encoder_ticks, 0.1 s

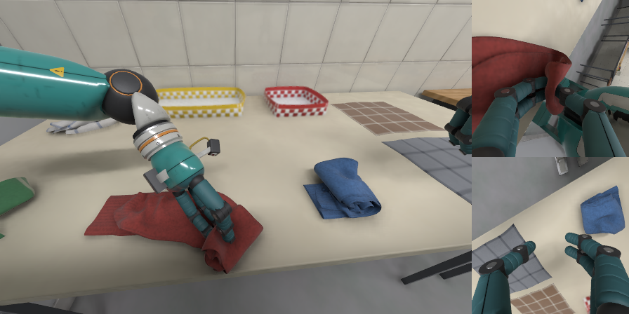R joints 62 90 -61 120 91 -79 -25, 367 -355 927, 0 -1 -100, 33 94 -1, 45, tips 0 -32 146, 12 30 147, -12 30 147. L joints 63 45 -77 97 -64 61 -85, 303 19 812, -48 -55 -68, -45 -51 73, 4, tips 0 10 144, 12 -11 145, -12 -11 145. Torso joints 484. Base. Head 0 40. Camera 193 0 1050, 77 0 -64, 0 -100 0
2755,3072,1359,3408,3084,1149,1759,45,0,-32,146,12,30,147,-12,30,147,2765,2558,1175,3147,1318,2737,1084,4,0,10,144,12,-11,145,-12,-11,145,484,0,0,2048,2047,2502

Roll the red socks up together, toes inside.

2754,3071,1358,3407,3083,1149,1758,45,0,-32,146,12,31,147,-12,31,147,2802,2564,1138,3176,1278,2710,1135,0,0,-1,139,12,-4,142,-12,-4,142,485,0,0,2048,2046,2502
